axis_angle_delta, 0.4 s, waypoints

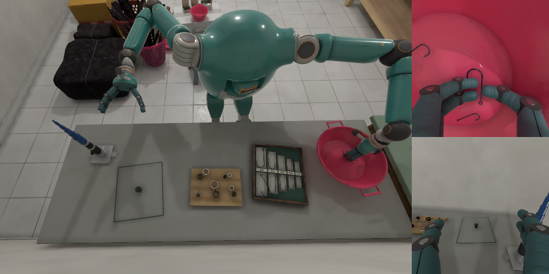R 265 -502 985, 99 -6 -14, -4 -99 12, 126, tips 0 -75 146, 12 74 147, -12 74 147. L 468 478 743, 2 -2 -100, -42 91 -3, 5, tips 0 11 129, 12 -11 130, -12 -11 130. Base. Camera 700 -221 1567, -43 4 -90, 10 99 -1

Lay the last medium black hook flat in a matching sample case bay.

right position: 0.1 0.0 0.0; index: 0.0 0.0 0.0; middle: 0.0 0.0 0.0
left position: 0.0 0.0 -0.4; rotation: -0.22 0.67 -0.71 0.2; gripper: 0.0; thumb: 0.0 -0.5 0.1; index: 0.0 0.6 0.1; middle: 0.0 0.6 0.0
base: 0.0 0.0 0.0
